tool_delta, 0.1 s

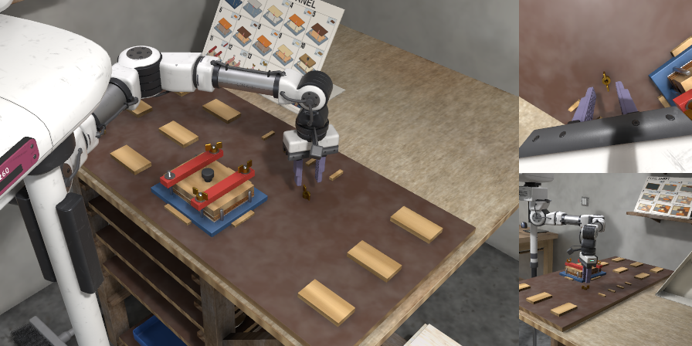R 111 893 1077, 0 100 -1, -96 -1 -27, 37. Base. Camera 1837, 0 63 77, 100 0 0

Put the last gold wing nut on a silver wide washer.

R500500503500500500500
